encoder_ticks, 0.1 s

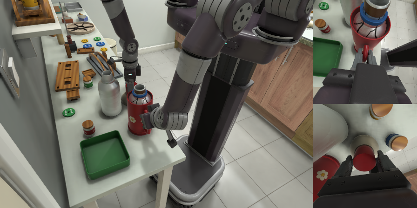R joints 17 52 50 95 0 -17 -157, 276 -254 875, -1 0 -100, -65 -76 1, 74. L joints -7 57 54 55 68 50 -162, 381 -13 925, -21 -69 -69, -96 29 0, 18. Torso joints 913. Base. Camera 718 369 1454, -52 -53 -67, -74 67 4
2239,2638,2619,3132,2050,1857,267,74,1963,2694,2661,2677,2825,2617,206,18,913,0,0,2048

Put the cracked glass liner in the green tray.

2236,2556,2616,3201,2050,1873,269,74,1962,2693,2663,2677,2829,2615,204,0,913,0,0,2048
